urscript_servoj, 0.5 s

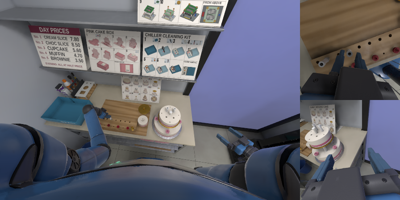R joints 78 -1 107 70 -111 -80, 331 -464 291, 81 42 -41, 46 -89 0, 94. L joints 35 10 86 19 -88 -69, 484 411 121, 28 -19 -94, -57 -82 0, 31. Torso joints 845. Base. Camera 102 4 940, 58 4 -82, 7 -100 0
servoj([1.3696, -0.0095, 1.8733, 1.2253, -1.9305, -1.4046]) # right
rq_move(0) # right
servoj([0.6127, 0.1668, 1.4997, 0.3282, -1.5415, -1.2080]) # left
rq_move(171) # left
set_torso([0.845])
set_base([0.000, 0.000, 0.0000])

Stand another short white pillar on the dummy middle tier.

servoj([0.6104, 0.1711, 1.3997, 0.3299, -1.4499, -1.2371]) # left
set_base([0.000, 0.000, -0.0002])
